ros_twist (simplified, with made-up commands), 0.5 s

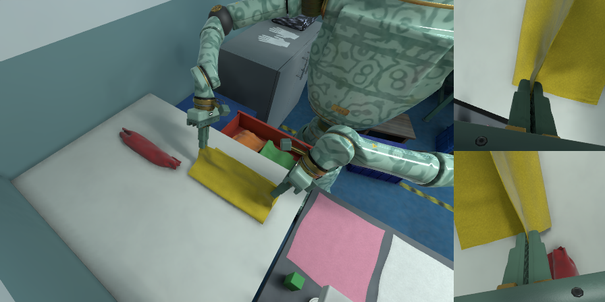R 549 -302 879, 40 24 -88, 91 3 42, 2. L 550 -26 876, 41 -30 -86, -90 -3 -43, 2. Base. Camera 854 4 1405, -50 -34 -79, -61 79 4

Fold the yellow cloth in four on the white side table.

right_twist: {linear: {x: -0.083, y: -0.001, z: -0.081}, angular: {x: 0.01, y: -0.44, z: 0.02}}
right_gripper: {position: 0.003}
left_twist: {linear: {x: -0.071, y: -0.002, z: -0.074}, angular: {x: 0.01, y: -0.44, z: 0.00}}
left_gripper: {position: 0.003}
cmd_vel: {linear: {x: 0.000, y: 0.000}, angular: {z: 0.000}}
